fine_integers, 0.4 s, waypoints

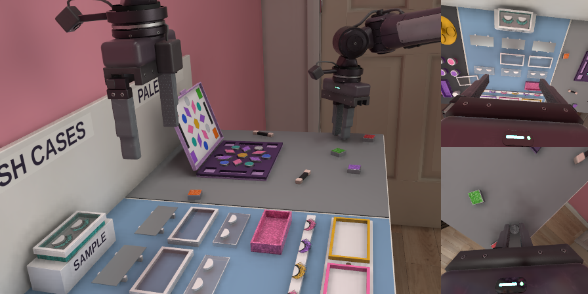R 264 -373 20, 7 7 -99, 71 -71 0, 20. L 469 201 208, 0 0 -100, 0 -100 0, 110. Base. Camera 212 715 391, 29 -89 -35, -96 -29 -7
26402,-37272,1974,-28611,-11859,-1441,1964,46929,20098,20835,31406,3,-36,11000,0,0,0

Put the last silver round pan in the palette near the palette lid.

37809,-30260,4295,-30390,-6738,-1613,1487,46937,20131,20826,31410,4,-30,11000,-5,-9,3
